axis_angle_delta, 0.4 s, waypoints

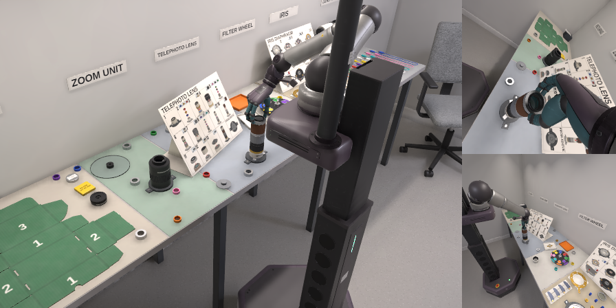R 396 -123 193, 2 -1 -100, 16 99 -1, 50, tips 16 13 124, 23 80 125, 6 78 125, -10 43 56, -22 42 51. Base. Camera -538 1065 1056, 55 -61 -57, -73 -69 3

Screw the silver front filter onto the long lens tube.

position: -0.3 0.0 -0.2; rotation: 0.01 0.00 -1.00 57.1; gripper: 3.7; thumb: 0.1 1.8 -0.3; index: 0.0 -0.9 -0.1; middle: 0.0 -0.7 -0.1; ring: 0.0 0.0 0.0; little: 0.0 0.0 0.0
base: 0.0 0.0 0.0
